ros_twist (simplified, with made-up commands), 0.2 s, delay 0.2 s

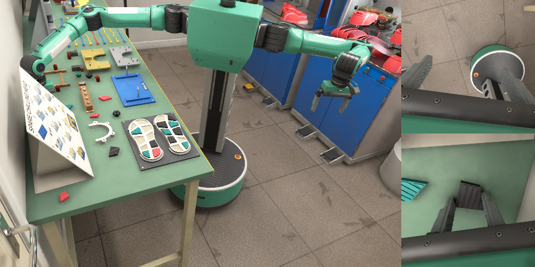R 570 -687 877, 0 0 -100, 76 -65 0, 43. L 346 526 1054, 0 0 -100, 29 -96 0, 110. Base. Camera 1475 225 1700, -76 -15 -63, -27 96 9

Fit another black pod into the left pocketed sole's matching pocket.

right_twist: {linear: {x: -0.027, y: 0.034, z: 0.147}, angular: {x: 0.00, y: 0.01, z: 0.13}}
right_gripper: {position: 0.030}
left_twist: {linear: {x: 0.000, y: 0.000, z: 0.000}, angular: {x: 0.00, y: 0.00, z: 0.00}}
left_gripper: {position: 0.110}
cmd_vel: {linear: {x: 0.000, y: 0.000}, angular: {z: 0.00}}
